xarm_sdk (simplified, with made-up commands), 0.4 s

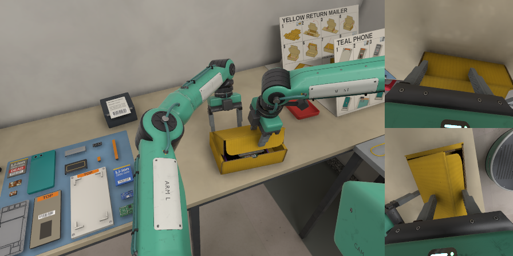R 568 -46 123, 16 2 -99, -98 -9 -16, 55. L 678 25 58, -44 -4 -90, 8 -100 0, 89. Base. Camera 63 209 687, 71 -7 -70, -13 -99 -3
right.set_servo_cartesian([568.3, -46.4, 123.3, -170.6, 0.1, -85.0])
right.set_gripper_position(426)
left.set_servo_cartesian([678.5, 24.8, 58.0, 179.9, 26.1, 4.8])
left.set_gripper_position(688)
base.move(0.0, 0.0, 0.0)

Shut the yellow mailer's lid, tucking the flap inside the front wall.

right.set_servo_cartesian([570.1, -46.4, 114.1, -161.2, 0.0, -85.0])
right.set_gripper_position(420)
left.set_servo_cartesian([678.2, 24.6, 57.7, 179.9, 26.1, 4.8])
